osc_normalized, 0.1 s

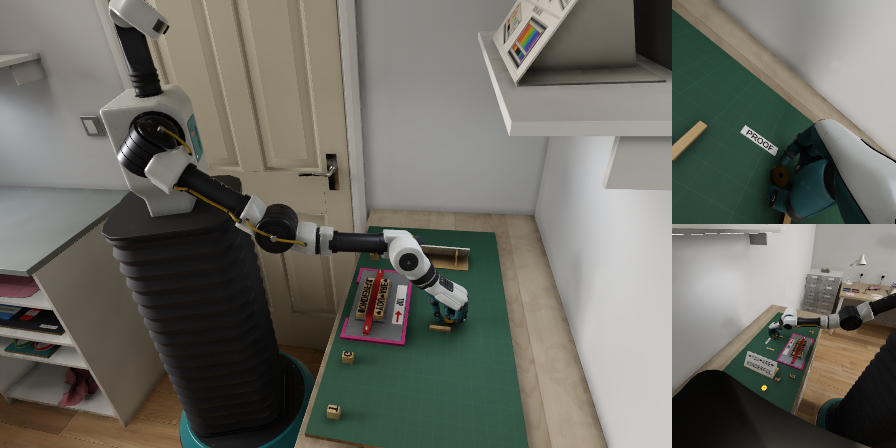R 656 -359 27, 0 -1 -100, 94 -34 1, 16, tips 15 25 124, 16 69 125, 6 43 74, -10 40 66, -21 39 60. Base. Camera 355 -1086 789, 5 85 -52, 99 -11 -9

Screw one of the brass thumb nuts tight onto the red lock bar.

[0.000, 0.000, 0.000, 0.000, 0.000, 0.000, 0.80, 0.000, 0.016, 0.000, -0.003, -0.019, 0.000, 0.000, 0.000, 0.000, 0.000, 0.000, 0.000, 0.000, 0.000, 0.000, 0.000, 0.000, 0.000]
